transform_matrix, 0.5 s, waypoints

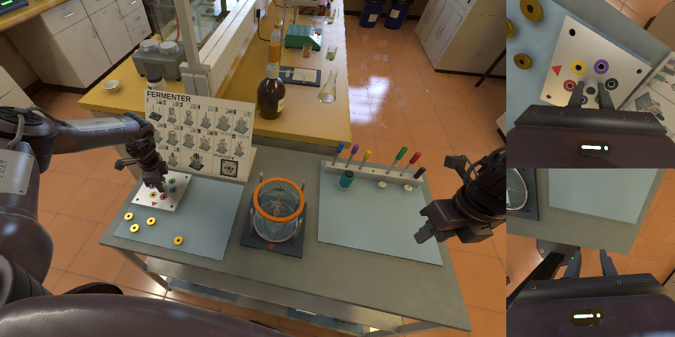R 431 -278 272, 0 0 -100, 36 -93 0, 34. L 499 488 43, 0 0 -100, 89 46 0, 26. Base. Camera 129 24 750, 60 18 -78, 29 -96 0
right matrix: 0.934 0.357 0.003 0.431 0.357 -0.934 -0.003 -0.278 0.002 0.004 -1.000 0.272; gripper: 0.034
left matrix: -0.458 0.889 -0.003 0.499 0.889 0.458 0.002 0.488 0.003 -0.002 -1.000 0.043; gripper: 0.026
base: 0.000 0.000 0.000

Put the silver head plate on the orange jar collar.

right matrix: 0.934 0.357 0.003 0.431 0.357 -0.934 -0.002 -0.278 0.002 0.003 -1.000 0.272
left matrix: -0.458 0.889 -0.005 0.499 0.889 0.458 0.001 0.487 0.003 -0.004 -1.000 0.114; gripper: 0.000
